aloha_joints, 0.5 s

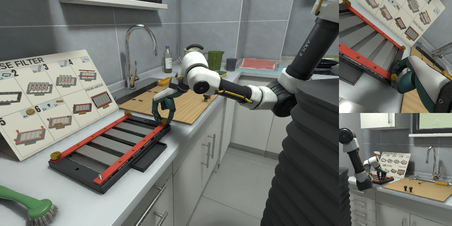R joints 2 17 113 -7 -84 41, 430 -358 45, 1 1 -100, 80 -61 0, 16, tips 11 32 123, 24 62 125, 6 64 125, -10 41 58, -21 40 53. Torso joints 356. Base. Camera 489 249 359, -12 -90 -43, -99 14 -2
[0.032, 0.289, 1.973, -0.115, -1.463, 0.714, 0.17, 0.011, 0.032, 0.123, 0.024, 0.062, 0.125, 0.006, 0.064, 0.125, -0.010, 0.041, 0.058, -0.021, 0.040, 0.053, 0.356, 0.000, 0.000, 0.000]

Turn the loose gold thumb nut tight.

[0.153, 0.128, 1.830, -0.449, -1.633, 1.013, 0.01, 0.021, 0.052, 0.116, 0.022, 0.052, 0.121, 0.006, 0.053, 0.121, -0.011, 0.042, 0.056, -0.022, 0.041, 0.051, 0.356, 0.000, 0.000, 0.000]
